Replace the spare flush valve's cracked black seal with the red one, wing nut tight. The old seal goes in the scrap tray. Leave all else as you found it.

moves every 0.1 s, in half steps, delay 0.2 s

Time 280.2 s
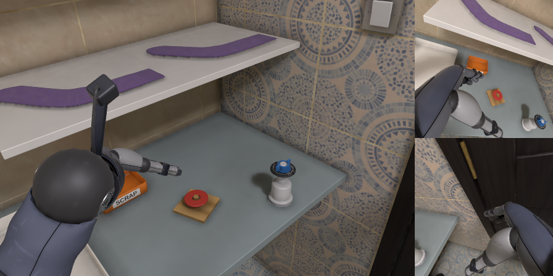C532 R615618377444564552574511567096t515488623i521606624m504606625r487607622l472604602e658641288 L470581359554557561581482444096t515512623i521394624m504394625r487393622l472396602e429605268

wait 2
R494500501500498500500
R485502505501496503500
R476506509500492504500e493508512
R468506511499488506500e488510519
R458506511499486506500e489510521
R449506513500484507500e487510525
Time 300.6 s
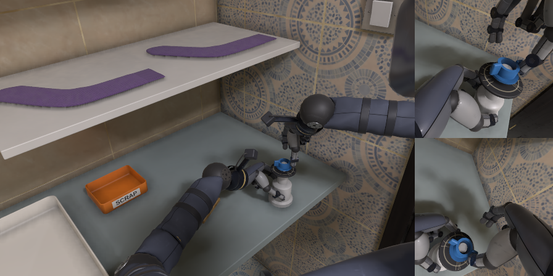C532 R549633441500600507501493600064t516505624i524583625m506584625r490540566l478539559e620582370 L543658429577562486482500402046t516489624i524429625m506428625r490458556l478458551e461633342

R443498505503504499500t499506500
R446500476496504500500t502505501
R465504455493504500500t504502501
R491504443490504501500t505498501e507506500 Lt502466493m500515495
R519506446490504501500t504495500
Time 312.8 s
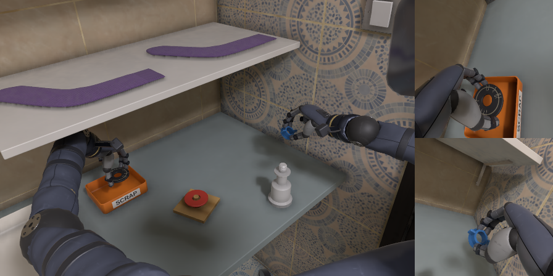C532 R554627456453577543478443579022t515526624i524565626m506563625r490543556l478542551e639604359 L424649442501600500474500403063t515495625i523417626m506417625r490458557l479459552e433601343

hold
L502502501
L502512501
L500526500
L500544500
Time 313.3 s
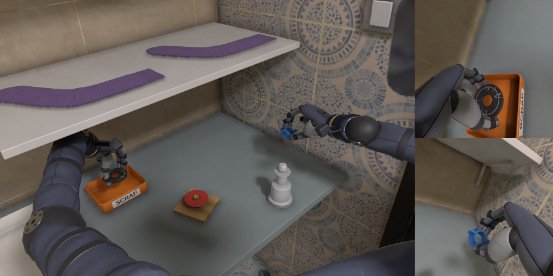C532 R554627456453577543478443579022t515526624i524565626m506563625r490543556l478542551e639604359 L424650442500600500474500403063t515495625i523417626m506417625r490458557l479459552e433602343

L499554502
L499548502
L500534500t500494500i500503500m500503500
L500518500t500498500i500501500m500501500
L500508500t500501500i500499500m500499500
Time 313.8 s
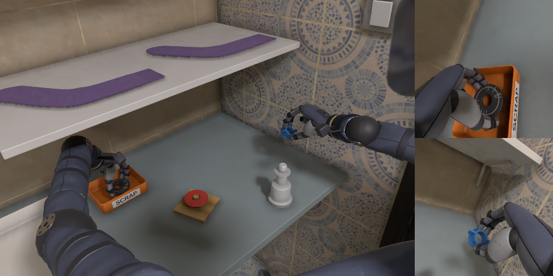C532 R554627456453577543478443579022t515526624i524565626m506563625r490543556l478542551e639604359 L424662443500600500474500403063t515495625i523417626m506417625r490458557l479459552e437606345

L500504500t500502500i500498500m500498500
Lt500503500i500496500m500496500
Lt500503500
Li500494500m500493500r500500502l500501502
Lt500499500i500495500
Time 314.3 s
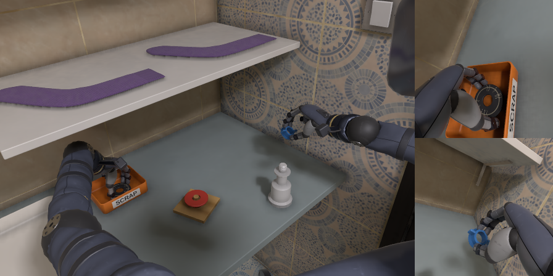C532 R554627456453577543478443579022t515526624i524565626m506563625r490543556l478542551e639604359 L424664443500600500474500403069t515498625i524414626m506414625r490458557l479459552e437606345

Lr500502506l500502505
L500492500t500499500
L500482500r500500504l500500503
L501464498r500500502l501500502
L501442498r500500502l501500502
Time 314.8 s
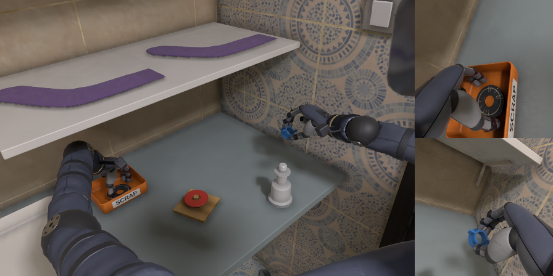C532 R554627456453577543478443579022t515526624i524565626m506563625r490543556l478542551e639604359 L424662443500600500474500403075t515498625i524409626m506408625r490459563l478461557e437606345

Rt504531488i498482493 L511432497504502498500e471478482
L531436491509506496500r500500502l500500501
L560454483518508494500t500503500i500496500m500496500l500500501
L587474477524512491500
L608490470522518490500m500497500
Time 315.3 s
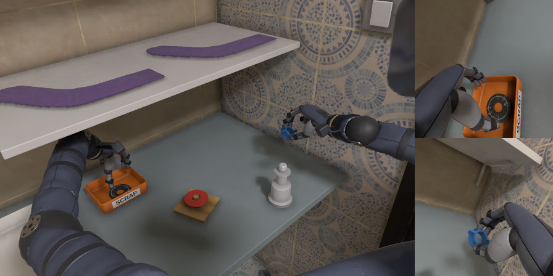C532 R554627456453577543478443579022t515526624i525564625m506563625r490543556l478542551e639604359 L429647442501600506472506404075t515498625i524409626m506408625r490459566l478461559e428604336

L618502465517520492500
L621508464508518495500
L620512462494518501500
L616516461483520508500e516502524
L606516465477518511500e525496539
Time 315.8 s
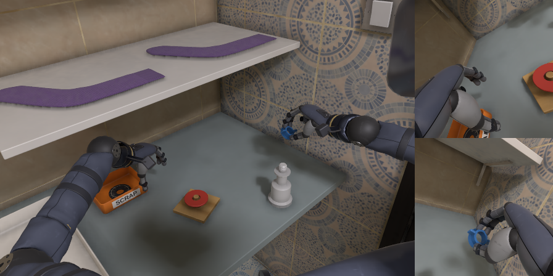C532 R554627456453577543478443579022t515526624i525564625m506563625r490543556l478542551e639604359 L460646433509598519458521412081t515501625i524405626m506405625r490459566l478461560e424610328

L584514470477514511500
L556510478483510508500
L529506487491506506500
hold
Rt505531488 L501500498
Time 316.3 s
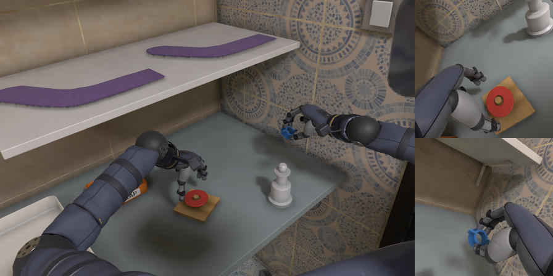C532 R554627456453577543478443579022t515526624i525564625m506563625r490543556l478542551e639604359 L483650424500600500445500417081t515501625i524405626m506405625r490459566l478461560e430610336

hold
hold
L500512500m500501500
L500524500t500495500i500502500m500503500r500500498l501500498
L500536500t499500500i500499500m500501500r500501500l501500500
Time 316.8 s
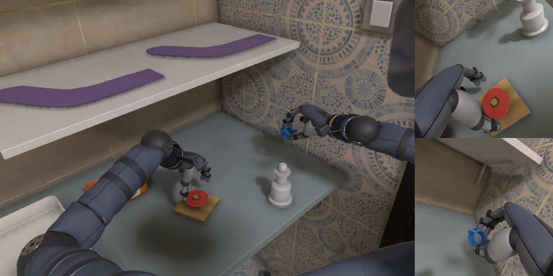C532 R554627456453577543478443579022t516527624i525564625m506563625r490543556l478542551e639604359 L483650424500600500445500417081t515501625i524405626m506405625r490459566l478461560e430610336

L500538500t500495500i500502500m500503500r500500498l500500499
L500528500i500503500m500505500r500500501l500500501
L502514501t500497500
L502506501t500498500i500503500m500505500
L500502500t500498500i500503500m500505500
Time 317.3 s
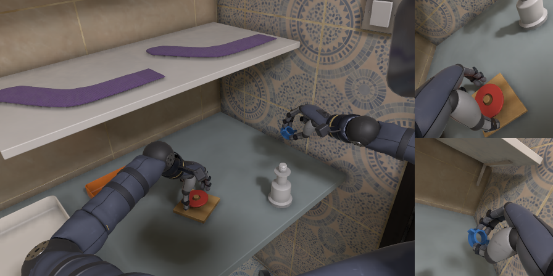C532 R554627456453577543478443579022t516527624i525564625m506563625r490543556l478542551e639604359 L483659424500600500445500417073t515496625i524408626m506410625r490460565l479461559e431613335

Li500503500m500505500
Lt500498500i500503500m500505500
Lt500497500i500503500m500505500
Lt500502500i500504500m501500500
Lm500499500
